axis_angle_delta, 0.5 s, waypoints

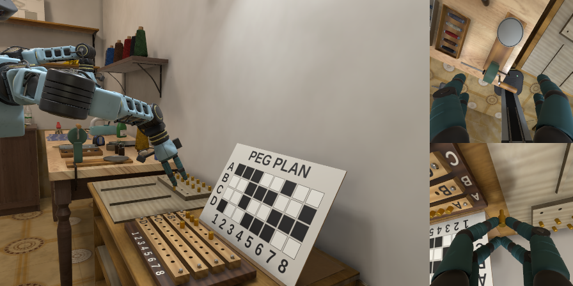R 388 -507 120, 32 -29 -90, 68 73 1, 7, tips 19 -10 130, 19 13 131, -19 5 129, -19 -7 129. L 479 110 340, 0 0 -100, 0 -100 0, 112, tips 19 66 131, 19 -66 131, -19 -66 131, -19 66 131. Base. Camera -326 -1101 383, 83 54 -15, 55 -84 4

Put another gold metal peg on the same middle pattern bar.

right position: -13.7 -15.5 -0.7; rotation: -0.01 0.01 -1.00 24.0; gripper: 0.0; thumb: 0.0 1.1 -0.5; index: 0.0 -1.7 -0.8; middle: 0.0 -1.1 -0.6; ring: 0.0 1.0 -0.6
base: 0.0 0.0 0.0
